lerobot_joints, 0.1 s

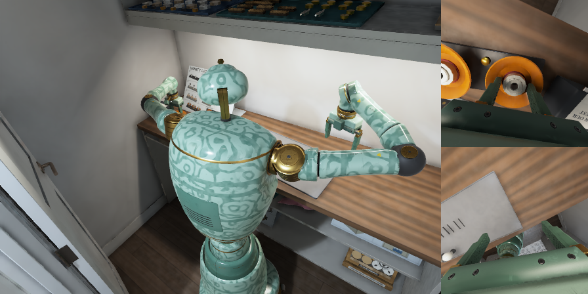R joints 127 74 -97 124 -118 130 -153, 370 -336 1087, -2 0 -100, -39 -92 1, 110. L joints 87 72 -85 55 122 -100 -164, 462 642 911, 0 0 -100, -4 100 0, 54. Torso joints 297. Base. Camera -541 -443 1772, 62 48 -63, 54 -83 -10
{"right_j1.pos": 127.0, "right_j2.pos": 74.4, "right_j3.pos": -97.0, "right_j4.pos": 123.9, "right_j5.pos": -118.2, "right_j6.pos": 129.5, "right_j7.pos": -152.6, "right_grip.pos": 100, "left_j1.pos": 87.2, "left_j2.pos": 72.0, "left_j3.pos": -84.6, "left_j4.pos": 54.7, "left_j5.pos": 121.6, "left_j6.pos": -100.2, "left_j7.pos": -164.4, "left_grip.pos": 49, "t1.pos": 296.8, "forward.pos": 0.0, "left.pos": 0.0, "turn_left.pos": 0.0}

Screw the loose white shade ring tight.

{"right_j1.pos": 127.0, "right_j2.pos": 74.4, "right_j3.pos": -97.0, "right_j4.pos": 123.8, "right_j5.pos": -118.2, "right_j6.pos": 129.5, "right_j7.pos": -152.6, "right_grip.pos": 100, "left_j1.pos": 87.1, "left_j2.pos": 72.1, "left_j3.pos": -84.5, "left_j4.pos": 54.4, "left_j5.pos": 122.2, "left_j6.pos": -100.1, "left_j7.pos": -164.7, "left_grip.pos": 51, "t1.pos": 296.8, "forward.pos": 0.0, "left.pos": 0.2, "turn_left.pos": 0.0}
